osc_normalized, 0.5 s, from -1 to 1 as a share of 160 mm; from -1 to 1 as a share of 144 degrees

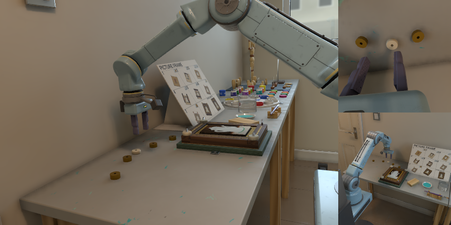R 674 -16 81, -1 0 -100, 1 100 0, 46. Base. Camera 203 691 304, 44 -87 -20, -90 -43 -7

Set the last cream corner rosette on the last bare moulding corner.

[0.072, 0.020, -0.118, 0.000, 0.000, 0.000, -0.29, 0.000, 0.000, 0.000]
